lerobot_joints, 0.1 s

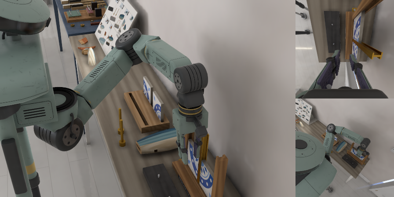R joints -36 114 69 116 62 95 4, 572 -196 196, 5 -3 -100, 100 1 5, 28. Torso joints 604. Base. Camera 209 -955 916, 25 80 -54, 95 -30 0
{"j1.pos": -36.0, "j2.pos": 113.6, "j3.pos": 68.7, "j4.pos": 115.9, "j5.pos": 61.9, "j6.pos": 95.4, "j7.pos": 3.5, "grip.pos": 23, "t1.pos": 604.4, "forward.pos": 0.0, "left.pos": 0.0, "turn_left.pos": 0.0}

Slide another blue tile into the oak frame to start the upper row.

{"j1.pos": -47.3, "j2.pos": 109.7, "j3.pos": 59.9, "j4.pos": 126.3, "j5.pos": 63.9, "j6.pos": 96.5, "j7.pos": 3.3, "grip.pos": 23, "t1.pos": 604.0, "forward.pos": -0.2, "left.pos": 0.3, "turn_left.pos": 0.0}
